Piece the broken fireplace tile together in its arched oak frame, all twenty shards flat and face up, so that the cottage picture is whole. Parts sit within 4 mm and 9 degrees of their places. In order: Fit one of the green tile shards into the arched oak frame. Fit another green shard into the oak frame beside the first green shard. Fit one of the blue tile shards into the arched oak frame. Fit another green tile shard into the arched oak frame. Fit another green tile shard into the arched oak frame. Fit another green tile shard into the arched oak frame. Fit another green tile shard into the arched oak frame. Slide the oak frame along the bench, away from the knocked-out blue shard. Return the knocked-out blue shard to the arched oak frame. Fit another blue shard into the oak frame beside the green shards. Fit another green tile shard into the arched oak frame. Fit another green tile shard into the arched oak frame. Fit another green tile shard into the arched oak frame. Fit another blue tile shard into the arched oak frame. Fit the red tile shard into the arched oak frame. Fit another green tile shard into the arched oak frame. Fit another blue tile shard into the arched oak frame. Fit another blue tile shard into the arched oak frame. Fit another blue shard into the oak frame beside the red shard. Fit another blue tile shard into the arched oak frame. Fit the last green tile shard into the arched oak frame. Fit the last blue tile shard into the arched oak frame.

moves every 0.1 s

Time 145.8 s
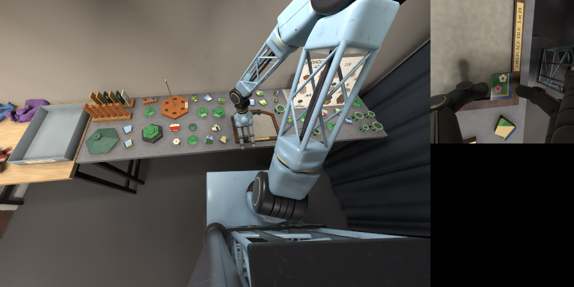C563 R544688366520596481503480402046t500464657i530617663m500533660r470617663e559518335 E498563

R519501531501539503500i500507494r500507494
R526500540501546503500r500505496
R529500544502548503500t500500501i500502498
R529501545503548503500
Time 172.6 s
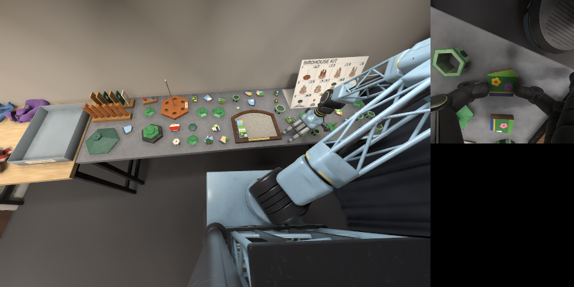C563 R637696374497600499409497458040t500466658i530620661m500530660r470620661e619530314 E498563

R500492500i500492506r500492506
R500489500t500504498i500492506r500492506
R500486500i500492505m500493497r500492505
R500486500i500492505r500492505
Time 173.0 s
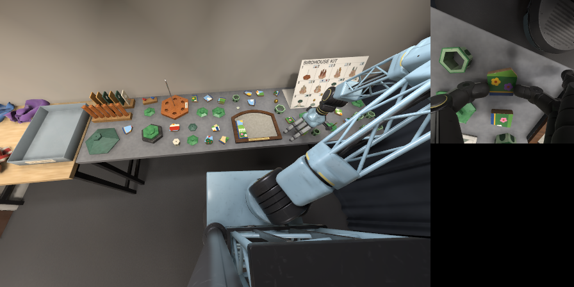C563 R637692374497600499409497458040t500466658i530610668m500529661r470610668e617528312 E498563

R500491500i500492505r500492505
Ri500492505r500492505
Ri500492504r500492504
hold
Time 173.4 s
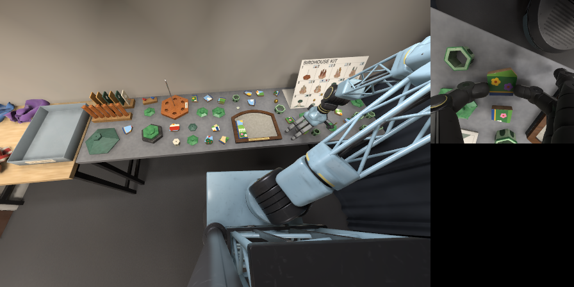C563 R637690374497600499409497458040t500466658i530600674m500529660r470600674e616527311 E498563

R500499500i500495502r500495502
R500496500
R500493500
R500490500
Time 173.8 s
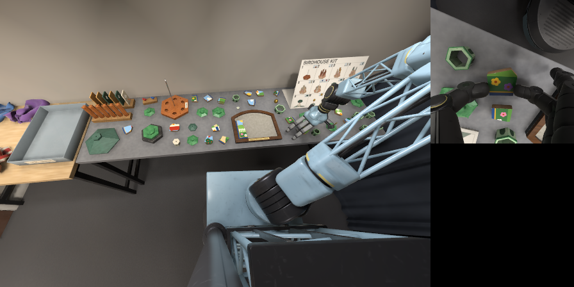C563 R637688374497600499409497458040t500466658i530596676m500529660r470596676e616526310 E498563

R499490500
R497493500500504500500
R494497499500510500500
R485500498500523500500
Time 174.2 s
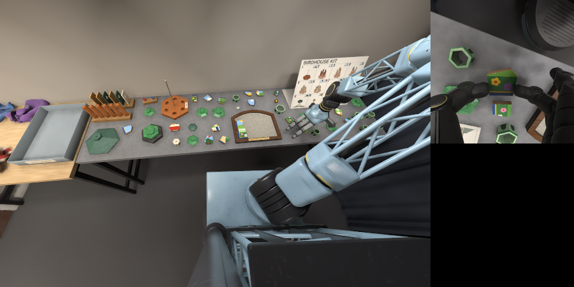C563 R636686374497600499407497464040t500466658i530596676m500529660r470596676e613524309 E498563

R475501497500535500500
R466501496501543500500
R461500495501546500500
R460500494500546500500
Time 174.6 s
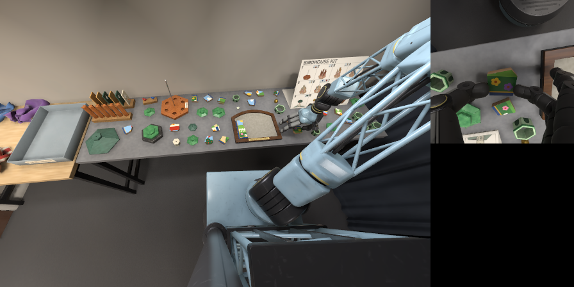C563 R624686372497600502402497520040t500466658i530596676m500529660r470596676e602519314 E498563

R460500495500545500500
R463501496500542500500
R466500496500539500500
R468500496500536500500e463493511
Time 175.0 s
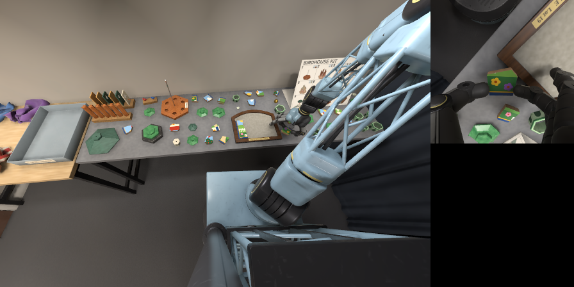C563 R609686370499600504431496573040t500466658i530596676m500529660r470596676e587515319 E498563

R469500496500535500500e463494511
R469500496500534499500e465495510
R471500496499532499500e467496508
R472500497500531500500e467497507
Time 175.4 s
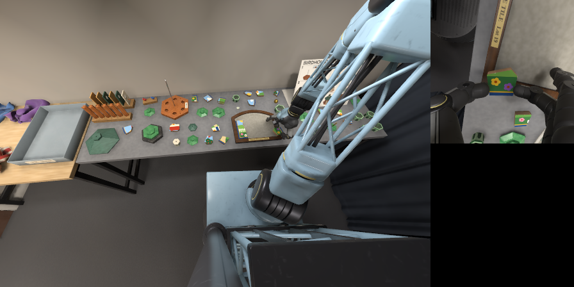C563 R596687369502600504474496596040t500466658i530596676m500529660r470596676e572513322 E498563

R472501497500531500500e467498507
R473501497500531499500e467499506
R474501497499530499500
R474500498499530499500
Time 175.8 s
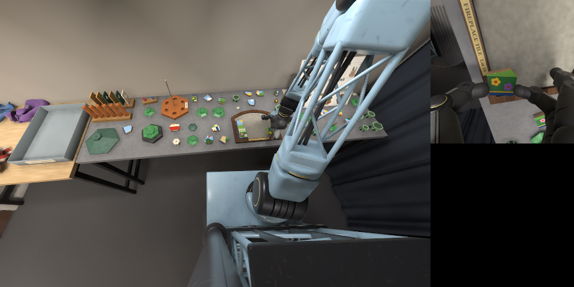C563 R585687368504600503518496598040t500466658i530596676m500529660r470596676e559512325 E498563

R473500497500530500500
R473500497500530500500
R474500497500530499500
R473500498499531499500
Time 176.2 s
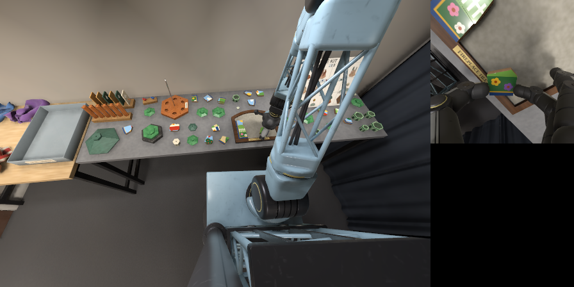C563 R574687366505600501558496581040t500466658i530596676m500529660r470596676e545512326 E498563

R472501497499531499500
R472501497500532500500
R472501497500534500500
R472500497500537500500
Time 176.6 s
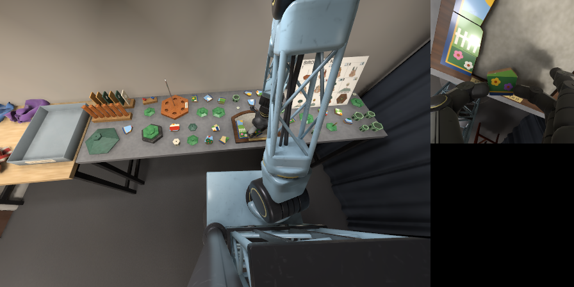C563 R563687365505600498588496546040t500466658i530596676m500529660r470596676e532514326 E498563

R476500498499533499500
R485500498499523500500
R493500499500512500500
R498500500500505500500
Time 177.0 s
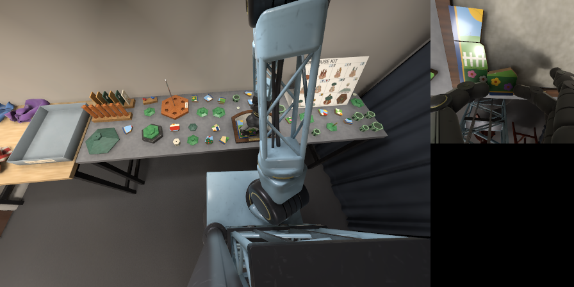C563 R556687364505600496599496513040t500466658i530596676m500529660r470596676e523515325 E498563

R499500500
hold
hold
hold
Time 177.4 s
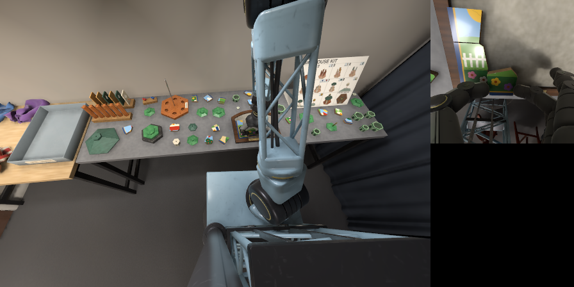C563 R555688364505600495599496512040t500466658i530596676m500529660r470596676e522515325 E498563

R500501501499500500500
R502502502498500499500
R502503502
R501503501t500503499i500501500r500501500
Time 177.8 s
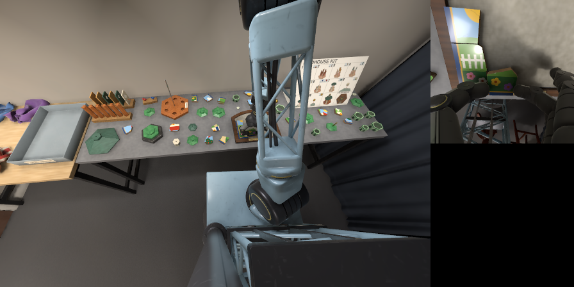C563 R556688365505600494599495512040t500466658i530596676m500529660r470596676e521517327 E498563

R500504500
R500505500i500502499m500494498r500502499
R500505500
R500504500
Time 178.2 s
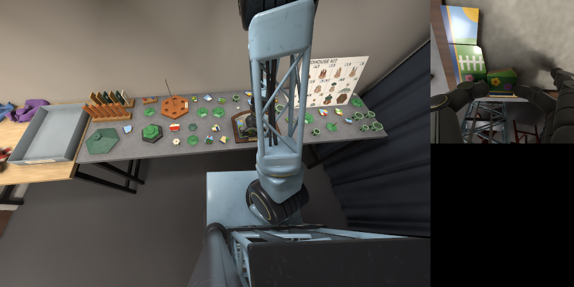C563 R556690365506600494599495512040t500466658i530597675m500529660r470597675e521518329 E498563

R500503500
R500503500i500502499r500502499
R499502499
R498501498
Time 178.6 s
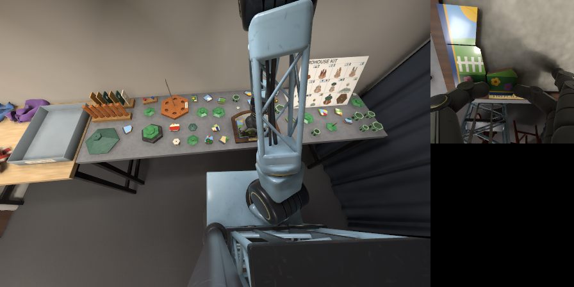C563 R556692365506600494599495512040t500466658i530599674m500529660r470599674e521518330 E498563

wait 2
R500500500
hold
Rt500502499m500496498
Rt500501500m500498500
Rt500499500m500501500
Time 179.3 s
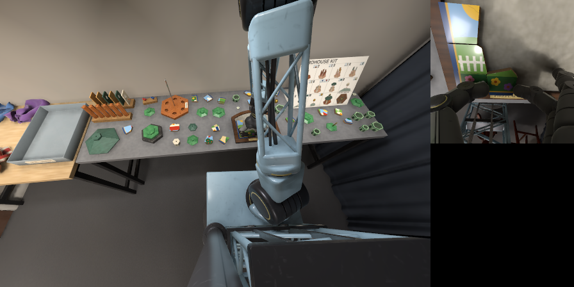C563 R555692364506600494599495512040t500466658i530599674m500529660r470599674e521518330 E498563

hold
Rt500498500m500502500
Rt500498500
Rt500497500m500502500
Rm500502500
hold
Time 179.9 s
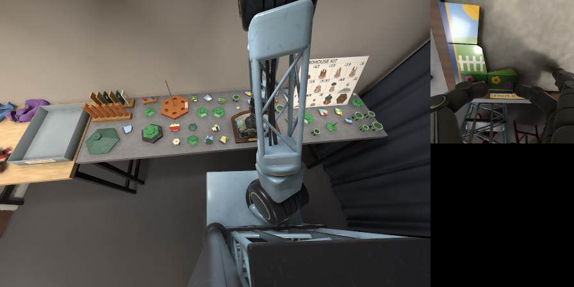C563 R555692364506600494599495512046t500463658i530599674m500532661r470599674e521518330 E498563

R500498500
R500494500
R500491500t500501500i500508495m500501500r500508495
R499490500t500502500i500525483m500500499r500526483
